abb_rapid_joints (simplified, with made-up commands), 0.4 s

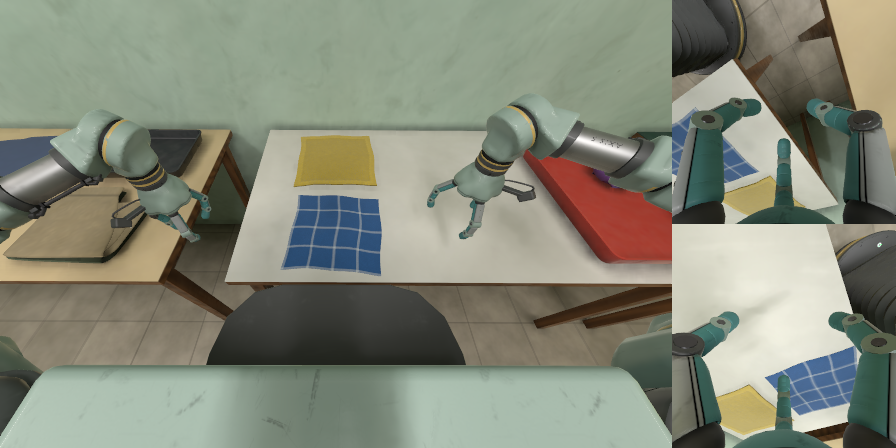R joints 88 58 -89 112 -127 109 80, 449 -302 140, 0 0 -100, -48 88 0, 110, tips 0 -63 147, 55 32 147, -55 31 147. L joints 68 66 -65 115 -138 121 96, 418 363 129, 0 0 -100, 0 100 0, 60, tips 0 38 147, 33 -19 146, -33 -19 147. Torso joints 332. Base. Head 0 54. Camera 98 5 587, 58 0 -82, 0 -100 0
T_ROB_R: MoveAbsJ [87.7,58.4,-88.7,112.2,-126.5,109.0,80.2], v10, fine, tool0;
T_ROB_R: g_MoveTo 110.5;
T_ROB_R: Set_thumb [0.0,-63.4,146.7];
T_ROB_R: Set_index [54.5,31.6,146.6];
T_ROB_R: Set_middle [-55.0,31.4,146.7];
T_ROB_L: MoveAbsJ [67.9,66.2,-65.1,115.4,-137.7,121.1,95.5], v10, fine, tool0;
T_ROB_L: g_MoveTo 59.6;
T_ROB_L: Set_thumb [0.0,38.0,146.7];
T_ROB_L: Set_index [32.6,-19.0,146.3];
T_ROB_L: Set_middle [-32.7,-18.7,146.5];
Set_torso [332.4];
Set_base [0.0,0.0,0.0];
Set_head [0.1,54.4];

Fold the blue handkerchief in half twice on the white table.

T_ROB_R: MoveAbsJ [87.8,58.4,-88.7,112.3,-126.5,109.1,80.3], v20, fine, tool0;
T_ROB_R: g_MoveTo 111.0;
T_ROB_R: Set_thumb [0.0,-63.7,146.3];
T_ROB_R: Set_index [55.0,31.8,146.3];
T_ROB_R: Set_middle [-55.5,31.5,146.4];
T_ROB_L: MoveAbsJ [67.9,66.3,-65.1,115.4,-137.7,121.1,95.5], v20, fine, tool0;
T_ROB_L: g_MoveTo 60.0;
T_ROB_L: Set_thumb [0.0,38.2,146.8];
T_ROB_L: Set_index [32.8,-19.4,146.7];
T_ROB_L: Set_middle [-33.4,-19.0,146.8];
Set_base [-1.6,8.7,0.1];
